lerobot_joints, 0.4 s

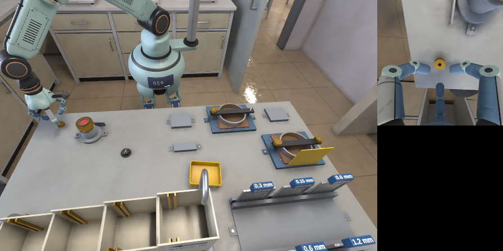R joints 56 42 87 10 46 -29, 300 -472 868, 0 0 -100, 83 -56 0, 42, tips 0 -29 133, 25 14 132, -25 14 133. Torso joints 263. Base. Camera 929 -84 1457, -62 18 -76, 24 97 4
{"j1.pos": 55.7, "j2.pos": 42.4, "j3.pos": 87.0, "j4.pos": 10.0, "j5.pos": 46.2, "j6.pos": -28.6, "grip.pos": 29, "thumb_x.pos": 0.0, "thumb_y.pos": -29.2, "thumb_z.pos": 132.7, "index_x.pos": 24.9, "index_y.pos": 14.1, "index_z.pos": 132.4, "middle_x.pos": -25.1, "middle_y.pos": 14.3, "middle_z.pos": 132.6, "t1.pos": 263.0, "forward.pos": 0.0, "left.pos": 0.0, "turn_left.pos": 0.0}

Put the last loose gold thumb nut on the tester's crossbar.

{"j1.pos": 55.5, "j2.pos": 43.1, "j3.pos": 87.3, "j4.pos": 10.2, "j5.pos": 45.1, "j6.pos": -28.7, "grip.pos": 29, "thumb_x.pos": 0.0, "thumb_y.pos": -29.2, "thumb_z.pos": 132.7, "index_x.pos": 25.0, "index_y.pos": 14.2, "index_z.pos": 132.4, "middle_x.pos": -24.4, "middle_y.pos": 14.2, "middle_z.pos": 132.6, "t1.pos": 263.0, "forward.pos": 0.0, "left.pos": 0.0, "turn_left.pos": 0.0}
